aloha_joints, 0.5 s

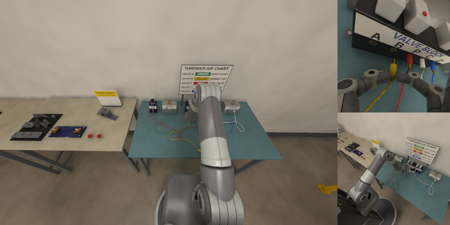R joints -6 60 -1 100 50 -37 44, 775 -27 54, 70 -28 -66, 9 -88 47, 6, tips 0 -17 159, 30 121 160, 0 12 161, -30 126 156. Torso joints 869. Base. Head 6 49. Camera 18 165 916, 66 7 -75, 10 -99 0
[-0.108, 1.048, -0.011, 1.752, 0.872, -0.651, 0.776, 0.04, 0.000, -0.017, 0.159, 0.030, 0.121, 0.160, 0.000, 0.012, 0.161, -0.030, 0.126, 0.156, 0.869, 0.000, 0.000, 0.000, 0.102, 0.851]

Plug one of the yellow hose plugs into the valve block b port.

[-0.121, 1.074, -0.035, 1.657, 0.891, -0.560, 0.700, 0.00, 0.000, 0.003, 0.145, 0.030, 0.126, 0.155, 0.000, -0.019, 0.138, -0.030, 0.126, 0.155, 0.869, 0.000, 0.000, 0.000, 0.100, 0.851]
